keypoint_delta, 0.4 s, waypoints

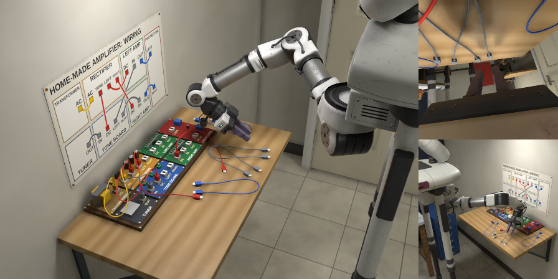R 105 888 1230, 75 65 -12, 16 0 99, 25. Base. Camera 959, -2 59 81, 100 3 0

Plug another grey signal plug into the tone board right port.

R547556496515481502513481503 B500500500
